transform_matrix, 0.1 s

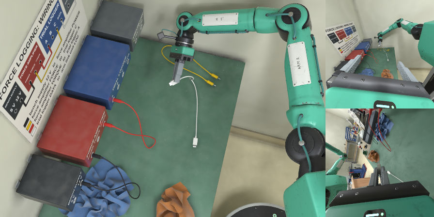R 393 -637 1050, 31 79 -52, 28 -60 -75, 9. L 526 71 1347, -21 -95 -24, -90 28 -33, 110. Camera 523 45 2266, -5 -42 -90, -99 12 0
right matrix: 0.907 0.285 0.309 0.393 -0.081 -0.603 0.794 -0.637 0.413 -0.745 -0.524 1.050; gripper: 0.009
left matrix: -0.379 -0.902 -0.206 0.526 -0.146 0.278 -0.949 0.071 0.914 -0.330 -0.237 1.347; gripper: 0.110

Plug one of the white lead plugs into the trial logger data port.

right matrix: 0.873 0.104 0.477 0.410 -0.356 -0.531 0.769 -0.661 0.333 -0.841 -0.426 1.053; gripper: 0.000
left matrix: -0.380 -0.902 -0.206 0.526 -0.144 0.278 -0.950 0.072 0.914 -0.331 -0.236 1.347
